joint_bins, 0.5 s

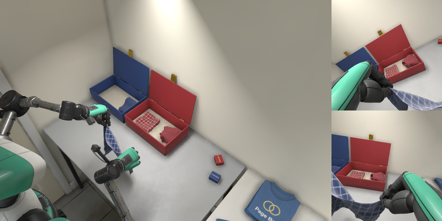R joints 52 41 -37 137 33 -90 81, 474 -63 260, 26 46 -85, 96 -21 18, 0, tips 15 40 125, 22 48 125, 4 47 126, -12 47 122, -28 49 109. L joints 110 48 -77 121 65 -90 80, 499 96 327, 14 -11 -98, -98 -13 -13, 0, tips 15 -42 125, 21 -52 126, 4 -50 126, -13 -47 122, -27 -49 110. Torso joints 227. Base. Camera 136 -615 1205, 50 47 -73, 68 -73 -1

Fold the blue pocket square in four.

146 131 131 123 155 114 99 0 128 128 128 128 128 128 128 128 128 128 128 128 128 128 128 114 152 132 153 124 153 128 0 128 128 128 128 128 128 128 128 128 128 128 128 128 128 128 128 128 128 128
